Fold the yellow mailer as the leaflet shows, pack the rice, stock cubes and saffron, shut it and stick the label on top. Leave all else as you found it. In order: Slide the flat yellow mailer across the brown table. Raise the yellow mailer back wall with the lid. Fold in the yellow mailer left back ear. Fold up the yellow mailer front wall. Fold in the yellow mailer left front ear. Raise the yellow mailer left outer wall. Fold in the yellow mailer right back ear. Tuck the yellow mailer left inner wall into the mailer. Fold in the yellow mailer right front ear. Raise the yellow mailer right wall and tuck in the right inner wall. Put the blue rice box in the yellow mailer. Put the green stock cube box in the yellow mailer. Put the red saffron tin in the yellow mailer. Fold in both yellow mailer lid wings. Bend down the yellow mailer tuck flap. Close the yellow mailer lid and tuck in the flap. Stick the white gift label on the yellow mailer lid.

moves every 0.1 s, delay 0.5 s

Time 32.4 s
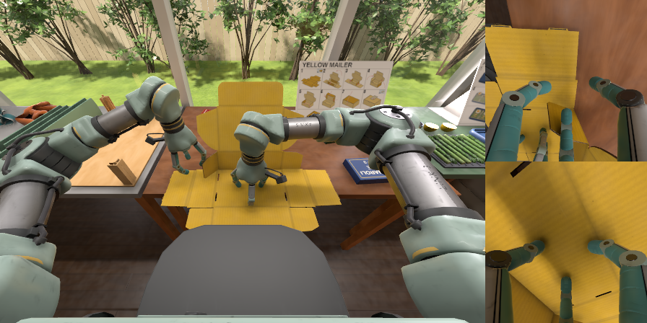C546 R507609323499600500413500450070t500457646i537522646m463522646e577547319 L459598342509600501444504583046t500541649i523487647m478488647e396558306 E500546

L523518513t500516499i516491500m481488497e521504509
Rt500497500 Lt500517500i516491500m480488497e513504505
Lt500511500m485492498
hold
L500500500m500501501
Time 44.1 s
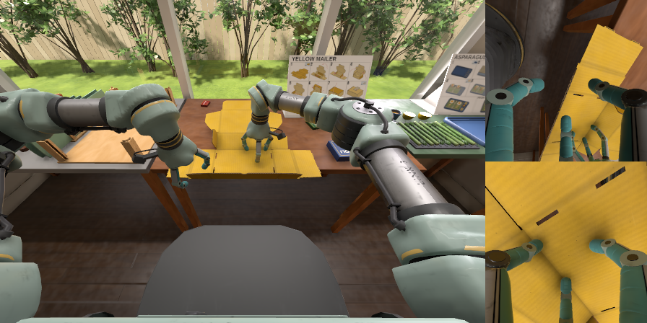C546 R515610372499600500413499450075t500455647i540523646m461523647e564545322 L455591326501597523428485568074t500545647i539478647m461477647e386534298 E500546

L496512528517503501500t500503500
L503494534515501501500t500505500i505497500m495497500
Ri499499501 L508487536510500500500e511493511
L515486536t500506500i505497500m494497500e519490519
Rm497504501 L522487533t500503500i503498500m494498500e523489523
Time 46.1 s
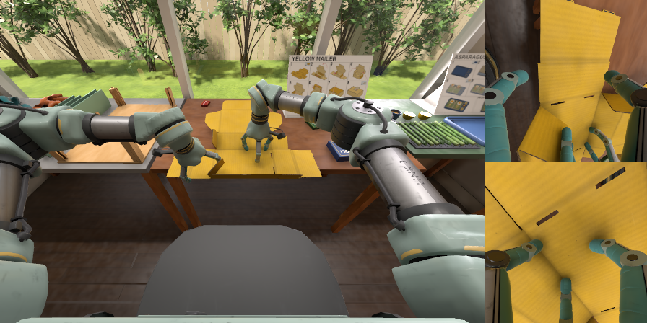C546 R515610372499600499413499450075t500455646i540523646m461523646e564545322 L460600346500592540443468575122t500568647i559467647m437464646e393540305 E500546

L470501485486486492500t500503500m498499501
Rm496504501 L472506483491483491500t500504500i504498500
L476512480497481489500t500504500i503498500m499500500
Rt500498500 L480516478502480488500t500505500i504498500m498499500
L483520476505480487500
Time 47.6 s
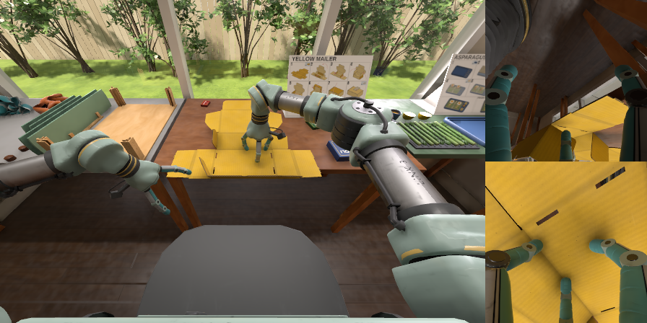C546 R515610372499600500413499450075t500455647i540523647m461522647e564545322 L437612325532591526411519542142t500582647i571459647m429459647e364554270 E500546

L505496528
L506477521499500501500
Rt500498500 L508463511498501502500
L511457507497502503500
Rm496505502 L515455510495505505500m496500499
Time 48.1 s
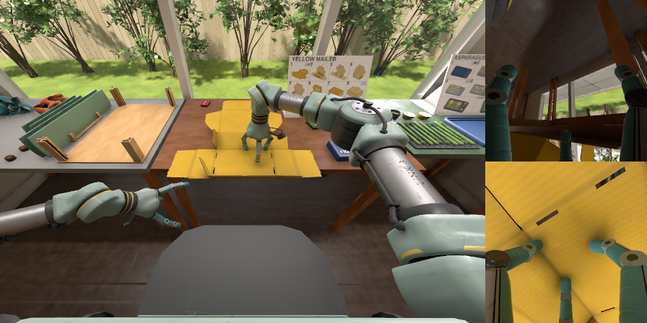C546 R515610372499600500413499450075t500455647i540523647m461523646e564545322 L437631325545577545412532534142t500582647i571459647m429459647e360562256 E500546

L519457514493508508500
L524460519491512510500m493499497
Rt500499500m497507501 L527464523490514512500m493499497e526481557
Ri501498501 L531469524491514511500m494498497e531477559
L531473523492513510500m495497497e532478554
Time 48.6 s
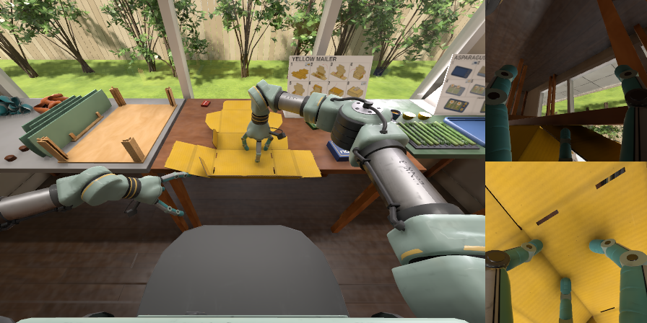C546 R515610372499600500413499450075t500454646i539523646m460522646e564546322 L440619330544579543411531535142t500582647i571459647m434460648e361560261 E500546

L524481517495509507500
Lm495496497
Rm497507502 Lm495495498
Lm495495498
Rt500499501i501497502m498507502 Lm496495498
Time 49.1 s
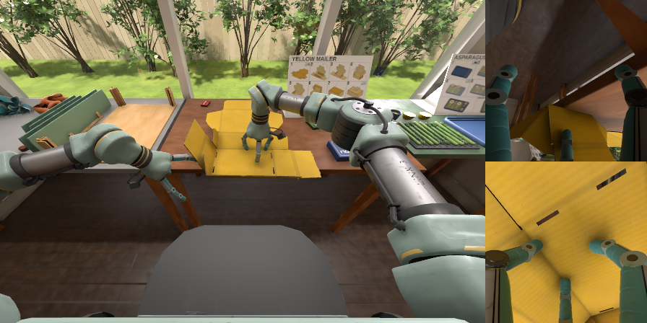C546 R515610372499600500413499450075t500454646i539523646m460522646e565545322 L448606337539588528414524545142t500582647i571459647m430461647e368554277 E500546

Lm497495498
Ri502497502
Rm498508501 L501499500500500501500t500497500i498501500m501498499
L491502492498500503500t500495501i494503502m506502502
L477504482497500506500t500488503i485509505m516508505
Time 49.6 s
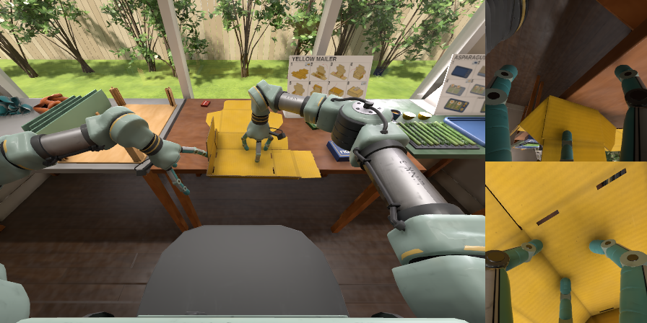C546 R515610372499600500413499451075t500454646i539523646m460522647e565546322 L453603340536590523416522549142t500582647i571459647m428460647e374550287 E500546

L469501471495500509500t500479504i472516505m529516506
Rt500498500m498508501 L468493464494501510500t500473504i465521503m536520503
L477481463492501512500t500476501i469518499m532517499
L487470464492501513500t500481498i476514495m525514495
Ri503496501 L500458472491502514500t500514496i516490496m484490496
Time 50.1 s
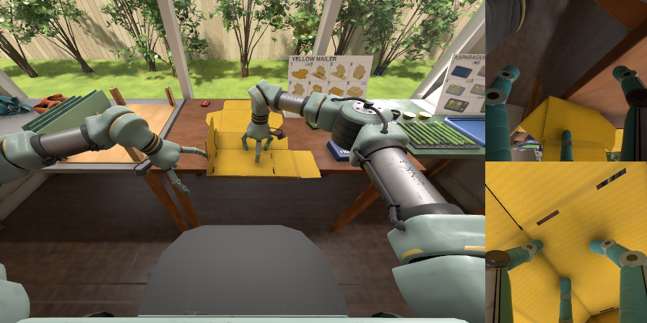C546 R515610372499600500413499451075t500455647i539523647m460522647e564545322 L451603339535591522415521549141t500578647i568461648m431461647e374550287 E500546

L511450482491503515500t500499496i511493496m489493496
L529454497492503513500
L547465510494502510500e550465551
L561477519496501506500
Rm498509500 L566484524497500504500
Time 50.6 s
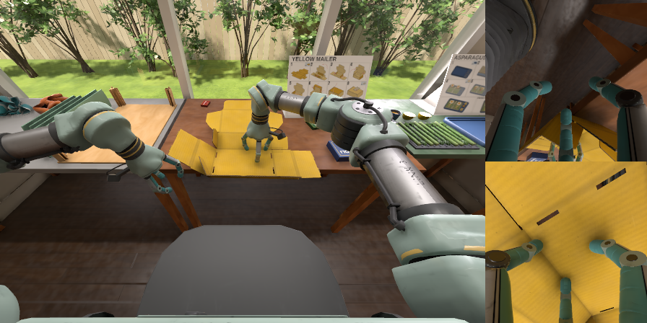C546 R515610372499600500413499451075t500455647i539523647m460522647e564546322 L441597324520597513413511548059t500547650i528484649m472484649e370543280 E500546

L565487531498500503500
R501513498t500495500i505497501m496510500 L562490537498500503500
R507499497i506498501 L556494545
R514481496t500494501i507498502m495508501 L552497551499500502500
R523465497501499499500t500491501i510500502m493509501 L547506552499500502500
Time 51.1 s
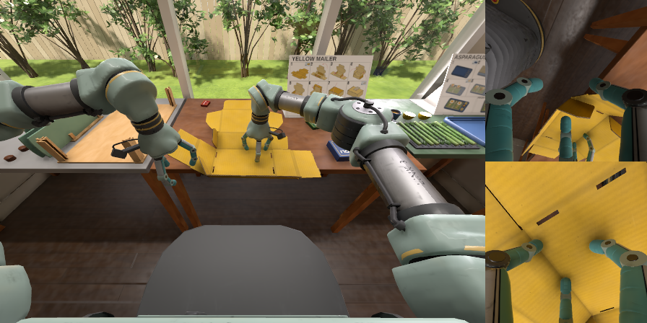C546 R515610372499600500413499451075t500455646i539523646m460522647e564545322 L457583327507600504414504550075t500545647i539477646m461477646e388529299 E500546

R528453499501501500500t500495500i505503500m496502500 L544516547499500503500
R536460506502504501500t500497500i502505499m497496500 L535533534
R544474514501506502500t500497500i502506499m497496500 L524551521500500502500
R550486522502508503500m498497500 L513564510
R553492525501509503500t500497499i503503499m498500499 L505570504
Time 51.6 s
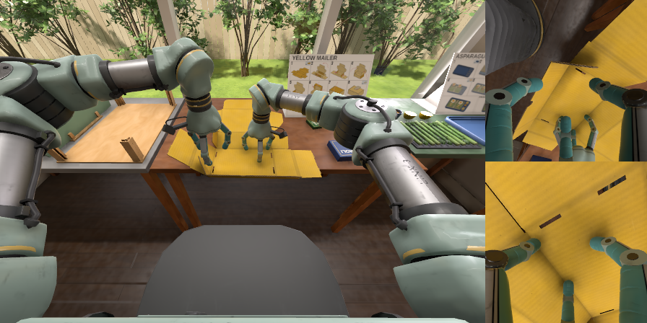C546 R518606370500600499414500450088t500448647i546521648m455532647e567542320 L479581344503600501413502550075t500545647i539477646m461477646e415525312 E500546

R554496523502510503500 L502558501
R555500518502510502500m498500500 L500541499
R555507512502510502500t500499500m499500500 L500525498
R556514508502510502500 L500518498
R551522506502509502500 L499514498
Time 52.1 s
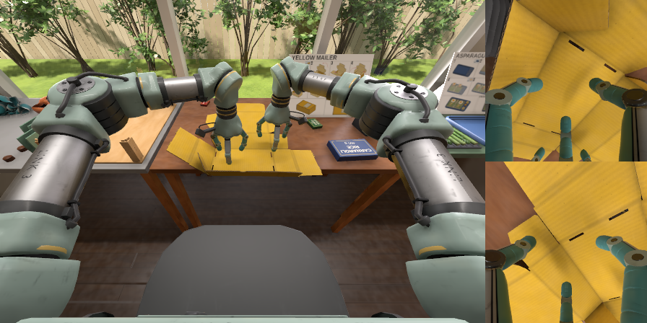C546 R535596377498600502410499457097t500443647i549528647m451529647e577536318 L489600354500600499413500550075t500545647i539477646m461477646e428537318 E500546

R544529506502508501500 Li500500501
R529525505 L498514499
R516516503501503500500 Li500499502m499499501
hold
hold
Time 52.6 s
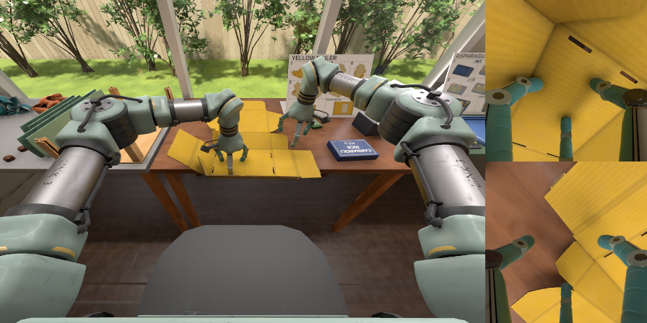C546 R555598383495600504405496468100t500442646i550529646m450529646e585538316 L490610354501600501413500550075t500546646i540478645m461478646e428543320 E500546

R499500500 Lm499500502
Lt500499501i499499503
R499497499 L498513498502500500500
R498489498 L498510497508500501500t500498501
R498481496 L498508496514500501500
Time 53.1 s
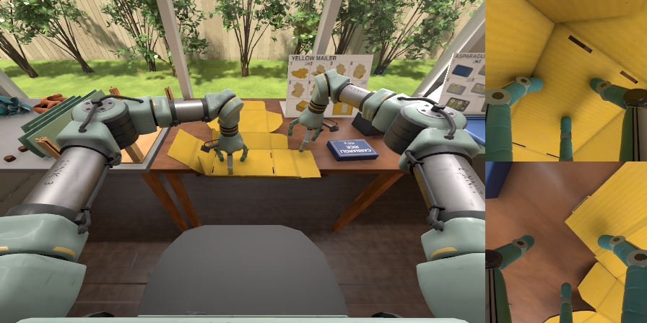C546 R564605385494600506404496474100t500442646i550529646m450529646e591544315 L489610355500600500413500550075t500546646i540478646m461477646e428544320 E500546

R497476495500501500500 L498507495519500501500t500498500i499498502m498499501
R497474494 L498507495521500500500
R496474494 L498508496521500500500
R493477495500501500500 L498508497519500500500
R484484497 L499508499513500500500i500498502
R479492495500499500500 L499509500m497499501
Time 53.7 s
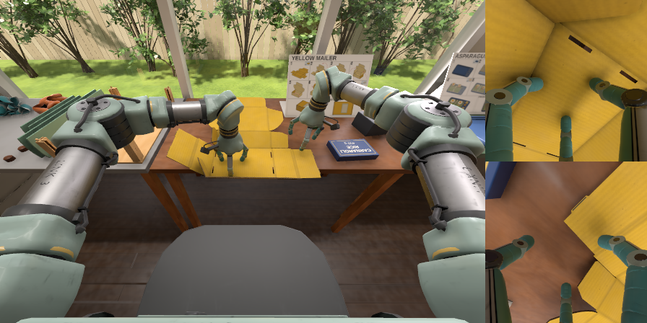C546 R564602384494600506404496474100t500442646i550529646m450529646e591542314 L489609354500600509413496550074t500546647i540478646m461478647e427543319 E500546

R482495486500493500500
R490495476500488501500 Li500497502
R497493468501486501500 Lt500500499
R495492466500487502500
R487491467500491501500
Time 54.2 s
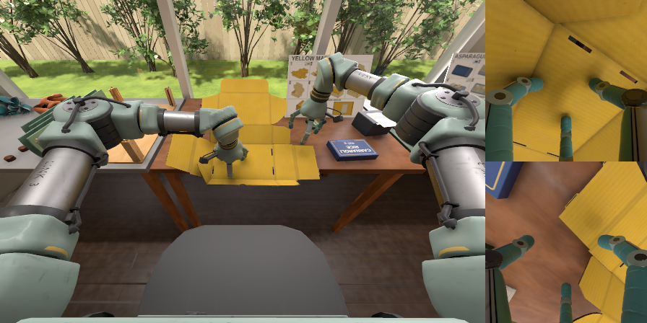C546 R560593382494600507403496475100t500442646i550529646m450529646e591536314 L490609353501595532413485548074t500545647i539478647m461478647e421543319 E500546

R478490470
R470490476 Lt500500501m497497501
R466491482500498500500m501502500
R465493488499496500500 Lt500501501i500496501m496497500
R469495494499492499500 Li500496501
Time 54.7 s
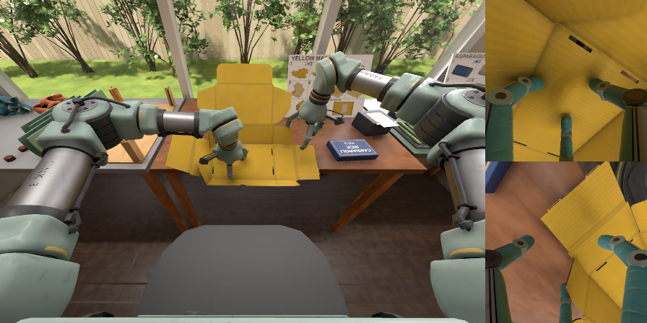C546 R556591371492599507408495461100t500442646i550529646m449528646e600535309 L490609353502595532413485548074t500545646i539478647m461478647e421543318 E500546

R475497501498486498500m499506500 Li500495501
R481499507498481497500m497509500
R484501510498477497500m495511500 L498509502m497497500
R485504513499478497500 Lt500501500
R482508513499482498500m496505499 Lm499498501
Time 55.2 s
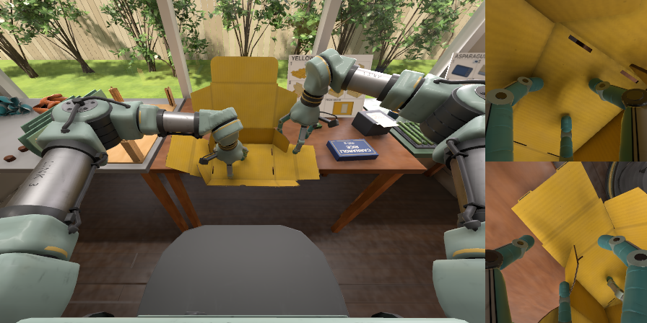C546 R545588364492599506410495457097t500442646i550529646m453523647e598533310 L489609353501594533413484547074t500545647i539478647m461478646e421543318 E500546

R478513514500488498500m497502499
R476519515 Li501495501m500499501
R478520515m498500500
R485516511m498499500
R493508506500500500500m499498500 Lt500502500i502495502m501500500
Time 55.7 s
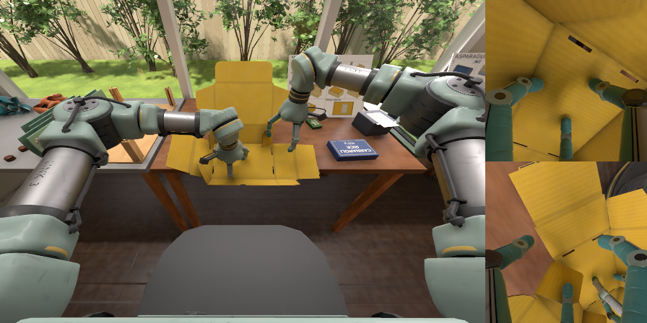C546 R538589367494600502425497434101t500442646i550529646m450533647e588531314 L490609353501595532413484548076t500545646i539478646m459476646e422542318 E500546

Rm499497500
Rm500497500 Lm502500501
Rm500496500 Lt500503501m502501501
Li502495503
Rm501497500
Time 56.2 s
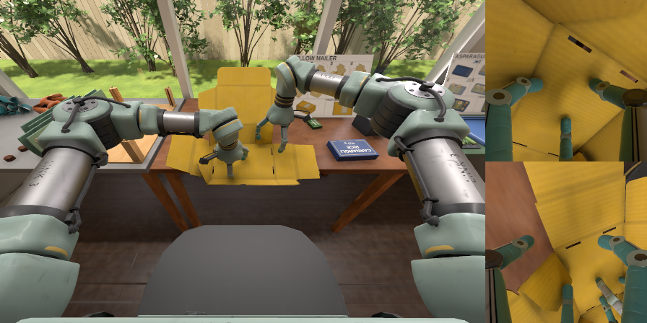C546 R531595372495600502428498430102t500442646i550529646m448533646e579535318 L490609353501595532413485548076t500545646i539477646m459476647e421543318 E500546

Lm503501500
Rm501498501 Lt500501500i502494502
R503496498t500501500i497499500m503498500 Lm503501500
R509486493t500508500i489494500m511494500 Lm504502500
R517477488t500516499i479488498m521488498 Li503494502
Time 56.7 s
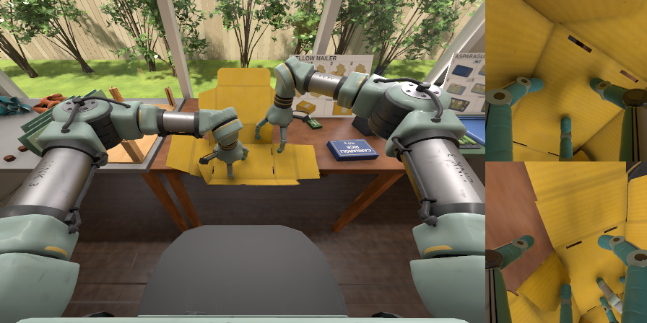C546 R531595372495600502428498430101t500442646i550529646m449529646e579535318 L490609353501595532413485548076t500546647i539478647m459476647e421543318 E500546

R526474487t500527497i467481493m532481493 Lm504502499
R530475487499498499500t500523496m526485493
R527476487499493496500t500492501i512507502m488507502 Lm504502499
R518476486498487495500t500487503i519511505m481511505
R505478488499483495500t500486502i520511504m480511504 Lt500500501m502501500
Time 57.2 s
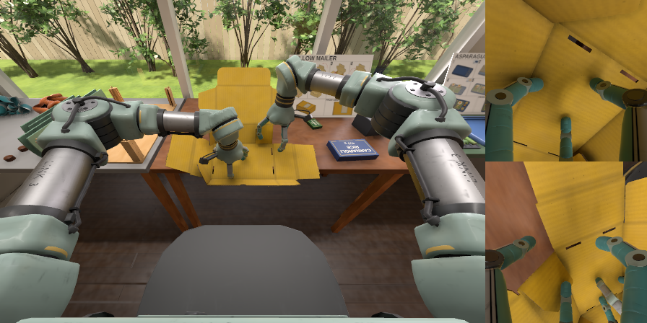C546 R533592371495600502428498430081t500449646i541524646m459524646e582533317 L490609353501595532413485548076t500546647i539478647m459476647e421543318 E500546

R492482492499482497500t500500501i505503501m495503501 Li503493501m501501500
R476490499500482499500t500501500
R468498505499485499500i498499500m502499500 L498510502499500500500m499500501
R473505511t500509498i487493497m513493497 L498510503493500500500t500501500m498499501
R483509515t500502500i498499500m502499500 L498511504487500500500
